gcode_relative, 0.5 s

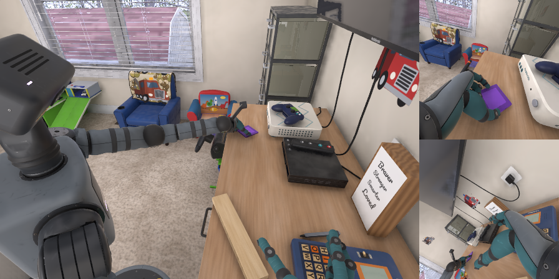R 372 -372 205, 54 84 0, 84 -54 7, 96, tips 15 -12 123, 21 106 124, 4 106 125, -13 107 122, -28 104 102. L 743 141 17, 70 -20 -69, -29 -96 -1, 38, tips 16 -11 125, 15 -83 126, 6 -45 63, -10 -42 57, -22 -41 51. Camera 153 -441 548, 45 67 -58, 82 -57 -2

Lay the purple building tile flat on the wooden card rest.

T2 G91 G1 X-3.5 Y-1.6 Z17.6 A0.0 B0.0 C0.0 S22.8
